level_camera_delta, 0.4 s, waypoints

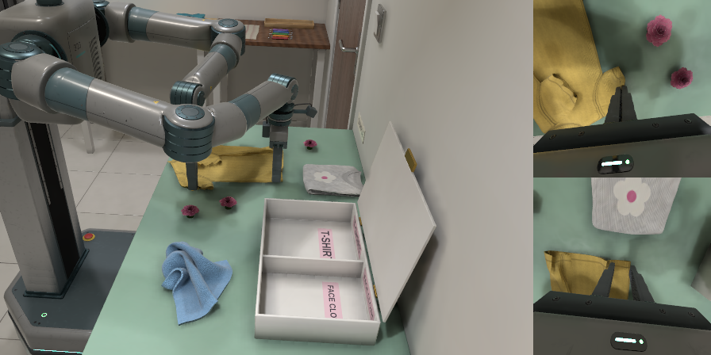R 55 701 1125, 0 100 0, -5 0 -100, 35. L -177 708 1067, 1 100 0, -4 0 -100, 2. Base. Camera 723, 2 54 84, 100 -4 0

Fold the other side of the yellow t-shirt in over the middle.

R500508506 L500503501500500500498
